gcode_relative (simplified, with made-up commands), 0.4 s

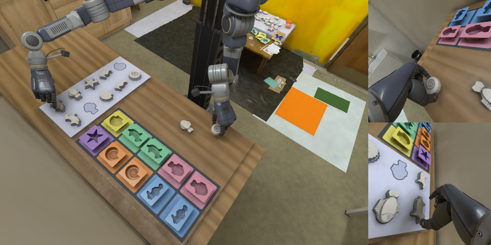R 725 -258 75, 23 -10 -97, 41 91 0, 41, tips 15 8 124, 15 85 126, 6 43 74, -10 41 66, -22 39 59. L 367 372 68, 0 0 -100, -49 -87 -1, 27, tips 15 -17 124, 15 -75 126, 7 -44 66, -9 -41 59, -21 -40 53. Base. Camera 819 495 783, -45 -29 -84, -62 78 6

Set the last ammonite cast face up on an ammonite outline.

T1 G91 G1 X-0.5 Y-0.3 Z16.4 A0.0 B0.0 C0.0 S40.5
T2 G91 G1 X10.7 Y-41.4 Z22.5 A-0.1 B0.2 C-14.9 S12.3
T2 M100 (middle) -0.2 -1.0 -1.5
T2 M100 (ring) -0.9 -0.7 -0.7
